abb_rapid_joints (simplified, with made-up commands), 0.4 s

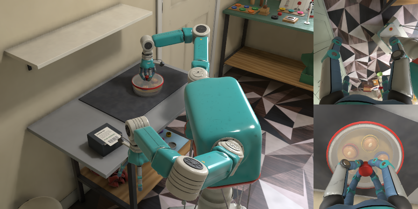R joints 92 126 -90 115 107 -82 -12, 302 -559 84, 1 1 -100, 95 32 1, 19, tips 0 -17 122, 16 0 123, 0 15 123, -16 0 122. L joints 124 77 -94 126 -62 81 -21, 371 227 146, 1 0 -100, 0 -100 0, 126, tips 0 73 123, 73 0 123, 0 -73 123, -73 0 123. Torso joints 258. Base. Camera 369 1126 1081, -6 -82 -57, -100 7 0
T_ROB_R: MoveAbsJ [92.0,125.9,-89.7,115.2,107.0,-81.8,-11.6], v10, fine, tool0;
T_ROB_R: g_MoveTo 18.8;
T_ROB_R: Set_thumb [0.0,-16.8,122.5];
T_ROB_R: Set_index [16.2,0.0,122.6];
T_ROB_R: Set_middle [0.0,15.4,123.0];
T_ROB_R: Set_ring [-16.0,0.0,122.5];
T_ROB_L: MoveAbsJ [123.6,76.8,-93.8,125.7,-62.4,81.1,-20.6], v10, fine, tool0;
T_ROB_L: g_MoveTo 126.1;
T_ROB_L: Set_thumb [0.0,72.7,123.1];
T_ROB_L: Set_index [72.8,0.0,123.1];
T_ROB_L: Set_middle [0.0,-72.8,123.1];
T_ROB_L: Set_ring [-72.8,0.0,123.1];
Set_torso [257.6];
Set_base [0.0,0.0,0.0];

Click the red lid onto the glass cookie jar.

T_ROB_R: MoveAbsJ [91.8,126.0,-89.4,115.1,107.2,-82.0,-11.8], v10, fine, tool0;
T_ROB_R: g_MoveTo 22.6;
T_ROB_R: Set_thumb [0.0,-19.8,122.8];
T_ROB_R: Set_index [18.9,0.0,123.2];
T_ROB_R: Set_middle [0.0,17.5,123.4];
T_ROB_R: Set_ring [-18.8,0.0,122.8];
